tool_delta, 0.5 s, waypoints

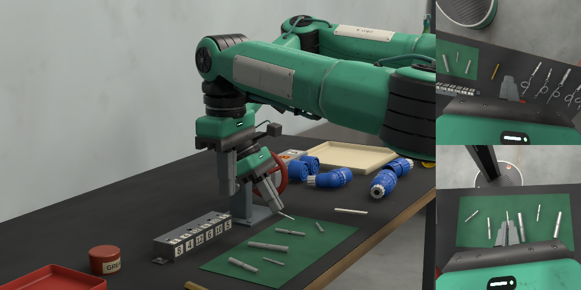R 115 467 1418, 47 86 -22, -42 0 -91, 4. L 9 325 1083, 0 100 1, -51 1 -86, 0. Camera 559, 0 23 97, 100 2 0

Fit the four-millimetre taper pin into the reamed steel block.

R448557410501430500498 L499500500500500500500
